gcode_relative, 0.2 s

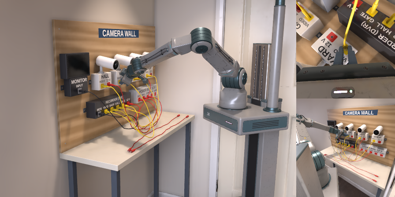R 599 -300 297, 16 -87 -46, 51 47 -72, 11. Base. Camera 1074 1419 542, -34 -92 -19, -94 35 0

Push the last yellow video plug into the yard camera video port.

G91 G1 X0.2 Y1.4 Z-0.1 A0.0 B0.0 C0.0 S0.0
M100 (base) 0.3 0.0 -0.1
